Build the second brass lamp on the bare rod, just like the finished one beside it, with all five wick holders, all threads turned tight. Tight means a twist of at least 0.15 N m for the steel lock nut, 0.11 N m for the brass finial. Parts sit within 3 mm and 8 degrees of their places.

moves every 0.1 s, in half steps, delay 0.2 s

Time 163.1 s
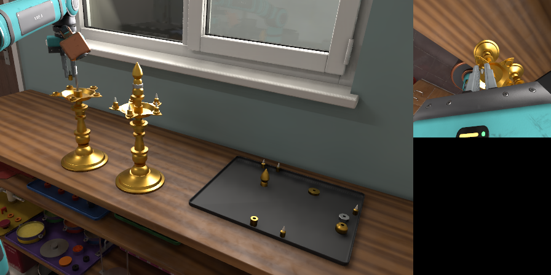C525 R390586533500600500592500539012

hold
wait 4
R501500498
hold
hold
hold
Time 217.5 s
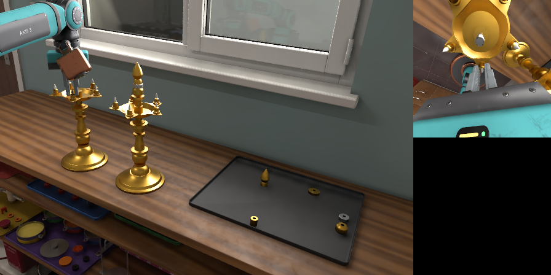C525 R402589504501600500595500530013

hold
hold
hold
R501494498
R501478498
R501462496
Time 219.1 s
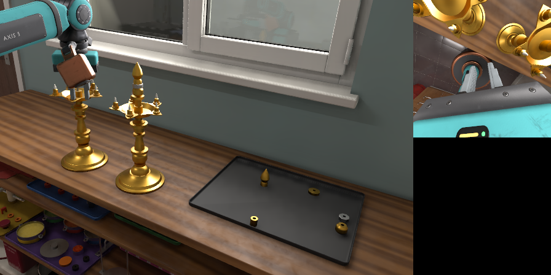C525 R419586480499600508599500513027

R603550415510522499500
R611552424508522498507
R618552435508522498500
R623554444508520498500
R626554450508520497500
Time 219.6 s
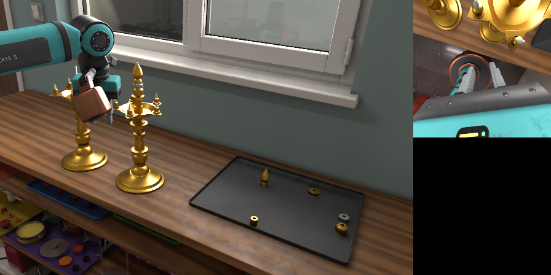C525 R439597463500599515600500498034

R629554454510520497500
R631552460510520496500
R632552465509518496500
R634554468507518496500
R633554471508518498500
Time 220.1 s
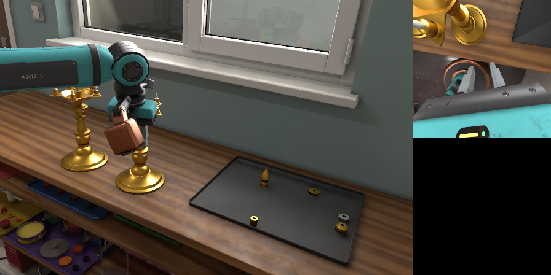C525 R465607455503597522599500485034

R634554473508518498500
R636552477509518497500
R635552477509516495500
R636552478508516494500
R635552479509516496500
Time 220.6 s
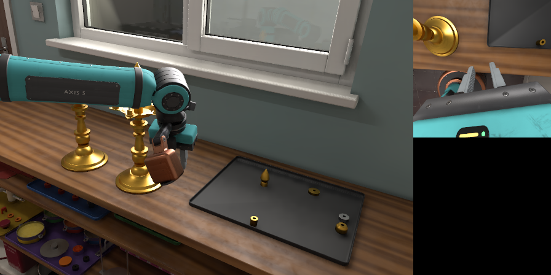C525 R495619449508596528596500472034

R635552477509518496500
R635552478509518495500
R634552478509518495500
R632556479509516495500
R628558482508516495500
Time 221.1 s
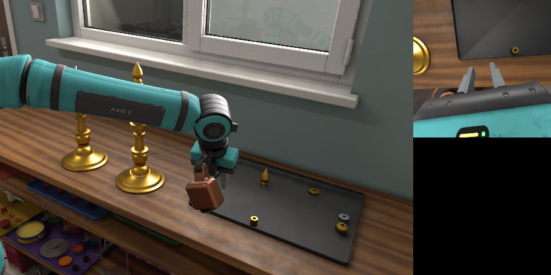C525 R520629445513594533593500462034

R611560482508514494500
R588558485506512495500
R556556490
R527550496
R509532498
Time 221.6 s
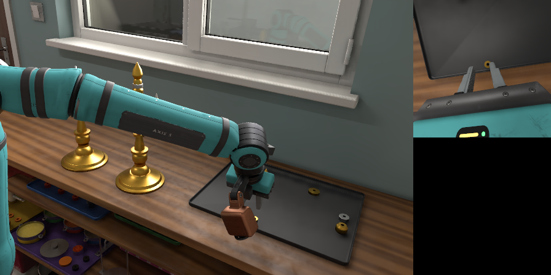C525 R541641442518591536589500454034

R500516500
hold
hold
hold
hold
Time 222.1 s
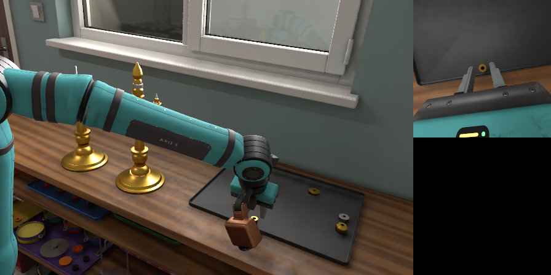C525 R543646442519591536589500454034

hold
hold
R497496500
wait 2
R496512498
R496528498
R497542500
R499542498
R499530498
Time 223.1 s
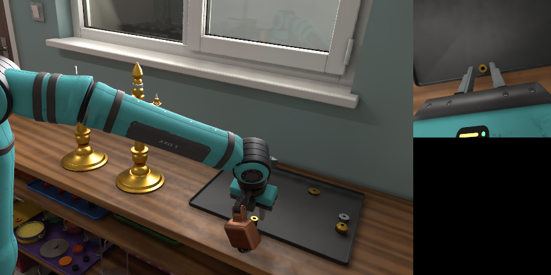C525 R542649442519591536589500454034

hold
hold
R497498500499500498466
hold
hold
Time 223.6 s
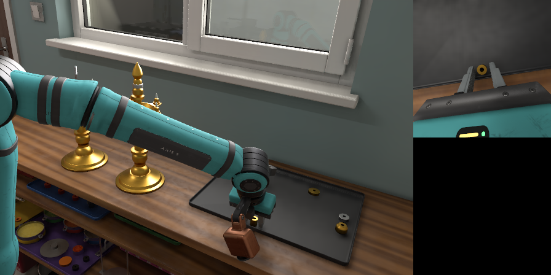C525 R542653442519591536589500454025

hold
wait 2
R497478497
R496456498
R488424507
R475404523500498500500
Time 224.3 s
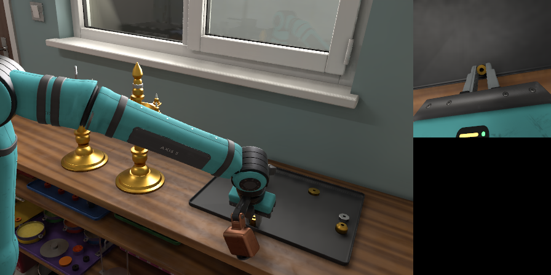C525 R542651442519591535589499454019

R458390543500494500500
R442388559501490502500
R432388569501488502500
R426392574503488500500
R423394577502488499500
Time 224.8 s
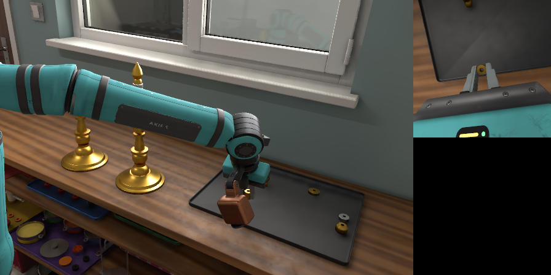C525 R534631451518592536590499457019

R421396578502488499500
R421396579500488500500
R421398579501488502500
R419398581501488502500
R419398581503488501500
